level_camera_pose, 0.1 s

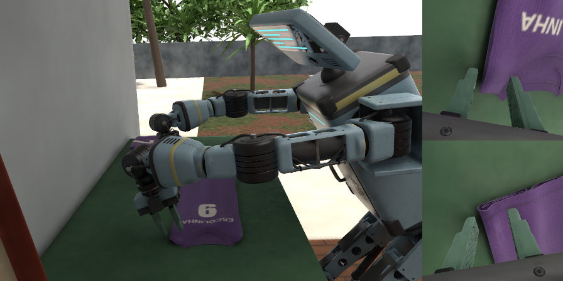R -123 504 1353, 34 94 1, 94 -34 0, 36. L -121 505 925, 34 94 1, 94 -34 -1, 36. Base. Camera 539, -1 27 96, 100 3 0
R469626588534594501594466500036 L470626481534594501594466499036 B500500500

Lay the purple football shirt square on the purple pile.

R469626588535594501594465500036
